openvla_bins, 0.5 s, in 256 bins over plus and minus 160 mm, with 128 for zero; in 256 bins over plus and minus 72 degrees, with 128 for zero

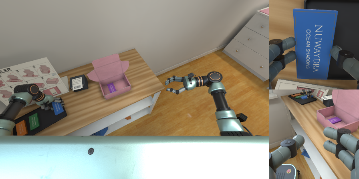R 206 -21 620, -96 14 25, 0 -86 50, 28, tips 0 -23 145, 12 22 146, -12 22 147. L -567 123 737, 0 50 86, -83 48 -29, 50, tips 0 33 145, 12 -34 147, -12 -34 147. Base. Head 0 60. Camera 770, 0 -50 -86

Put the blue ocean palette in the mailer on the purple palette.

128 128 128 128 128 128 56 128 128 128 128 128 128 128 128 128 225 77 140 128 132 135 71 128 128 128 128 128 128 128 128 128 128 128 128 128 128
